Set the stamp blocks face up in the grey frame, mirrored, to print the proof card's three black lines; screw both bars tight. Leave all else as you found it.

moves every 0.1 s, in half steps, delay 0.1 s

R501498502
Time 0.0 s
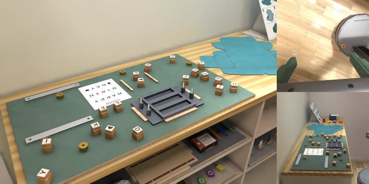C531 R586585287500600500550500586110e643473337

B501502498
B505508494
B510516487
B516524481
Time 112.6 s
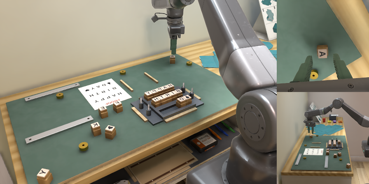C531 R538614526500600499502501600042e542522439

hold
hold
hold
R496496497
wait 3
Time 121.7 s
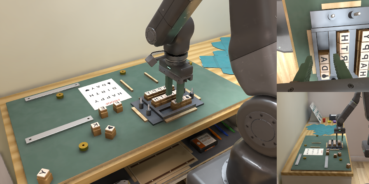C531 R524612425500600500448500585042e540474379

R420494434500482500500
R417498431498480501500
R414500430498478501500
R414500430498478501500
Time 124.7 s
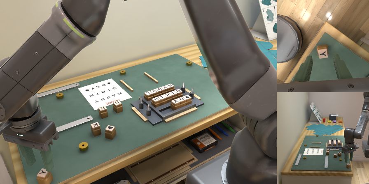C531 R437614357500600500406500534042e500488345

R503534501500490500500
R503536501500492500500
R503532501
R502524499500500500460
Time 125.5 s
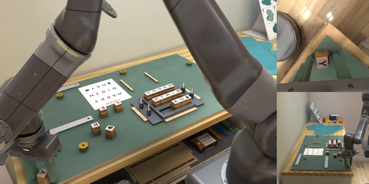C531 R437625358500600500404500527038e494494344

R502498499
R503498501500500500500
hold
hold
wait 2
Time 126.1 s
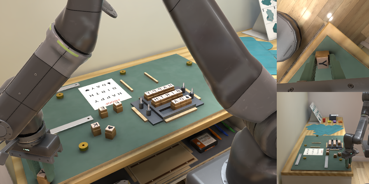C531 R437625358500600500404500527026e494494344

R502478499
R503456501
R511438508500502500500
R521432517500504500500
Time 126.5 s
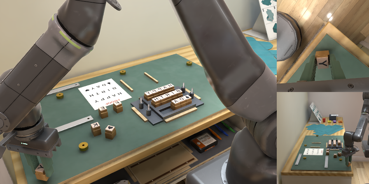C531 R437619358500600500404500527026e497491345

R544440532500510500500
R563458550500516500500
R576478562500522500500
R583492567500524500500
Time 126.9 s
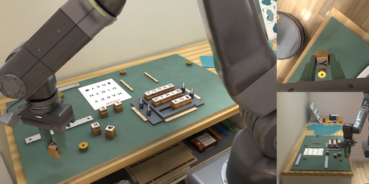C531 R448608366500600500407500536026e509483348

R585498568502522499500
R585498568502522499500
R584498566500524500500
R585500568500524500500
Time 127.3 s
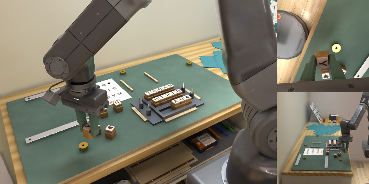C531 R466607381500600500414500552026e519478355

R585500568502522499500
R585498568501522497500
R585498568499524498500
R585500568500524500500
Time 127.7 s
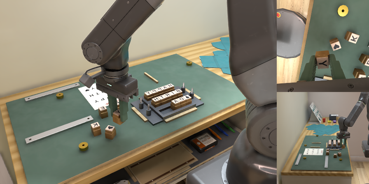C531 R485607395500600499425501566026e528474361

R583500569502522499500
R585498568502522499500
R584500566502522499500
R583502567502522499500
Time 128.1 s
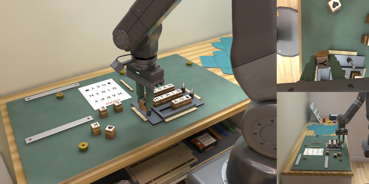C531 R504607410499600499438500578026e535473367

R577506565502520499500
R572512559501516497500
R553520541501508497500
R530524526
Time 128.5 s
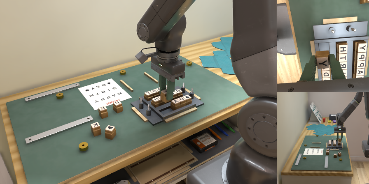C531 R520609423500600499449501586026e540473375

R512516512
hold
hold
hold
hold
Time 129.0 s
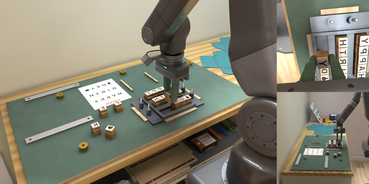C531 R523612425500600500449500586026e539475379

hold
R499500498
hold
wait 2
R499514498500502500500
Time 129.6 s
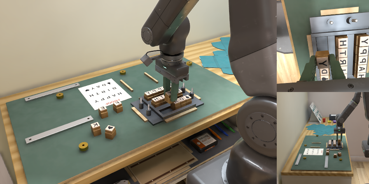C531 R522612425500600500449500586026e539475379

R498530496
R501534497
R502528499
R502520499
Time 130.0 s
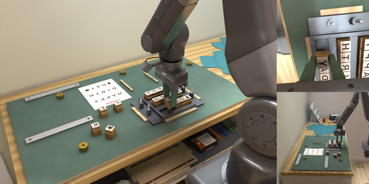C531 R522618425500600500450501586026e536477383

R502516499
R502514499
R503510501
R503506501
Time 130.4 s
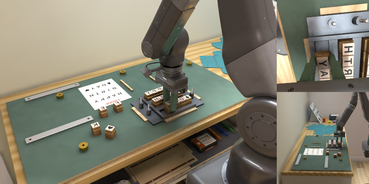C531 R522622425500600500450501586026e533479387

R503504501
hold
R502500499
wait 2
R502500499500500500510
R502500499500500500509
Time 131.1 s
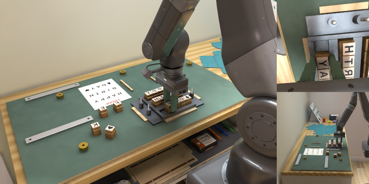C531 R523623425500600500450500586026e532480388

hold
hold
hold
hold
hold
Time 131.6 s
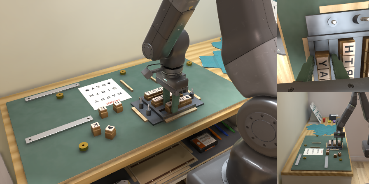C531 R523623425500600500450500586035e532480388

hold
R502482499
R499462498500500500507
R490446494501504502500
R477442484501510502500
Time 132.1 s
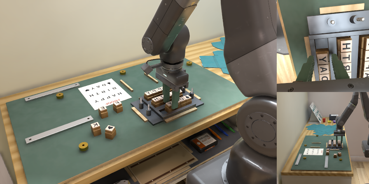C531 R523618425500600500450500587035e535478385

R456456472500524500500
R437474461499538498500
R423488454500546500500
R417494451501550502500
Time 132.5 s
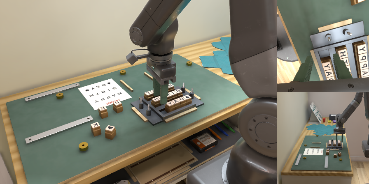C531 R511609419501600500470500595042e537474374

R416498449498550501500
R417500451498550501500
R417502451498550501500
R417504451499548503500
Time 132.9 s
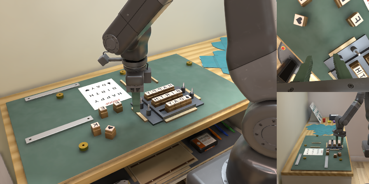C531 R493609408501600500507500600042e530475369

R423508454501544502500
R435514460500540500500
R454520473498526501500
R475522485498512501500
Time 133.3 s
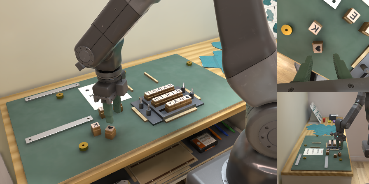C531 R478611400501600501536499593042e521478365

R490514494
hold
hold
hold
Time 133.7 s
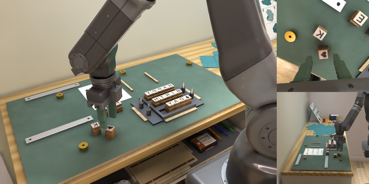C531 R474614398500600500540500591042e517480365

hold
hold
R504498500
hold
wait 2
